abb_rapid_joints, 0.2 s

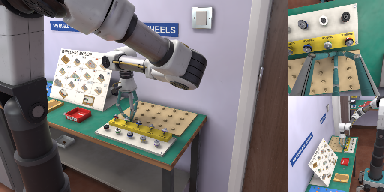R joints 51 26 -87 109 52 -88 27, 440 -5 24, 0 1 -100, 57 82 1, 0, tips 0 -7 199, 4 2 199, -6 3 199. Torso joints 487. Camera -268 -622 545, 73 55 -40, 58 -81 -5
MoveAbsJ [50.5,26.3,-86.6,109.0,51.6,-87.6,27.4], vmax, fine, tool0;
g_MoveTo 0.0;
Set_thumb [0.0,-7.4,198.6];
Set_index [4.4,2.4,199.0];
Set_middle [-6.0,3.0,198.8];
Set_torso [486.9];

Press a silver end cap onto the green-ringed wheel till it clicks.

MoveAbsJ [50.5,26.3,-86.7,108.9,51.6,-87.5,27.3], vmax, fine, tool0;
g_MoveTo 1.5;
Set_thumb [0.0,2.8,194.6];
Set_index [-7.8,-4.8,192.9];
Set_middle [8.4,-5.0,193.0];
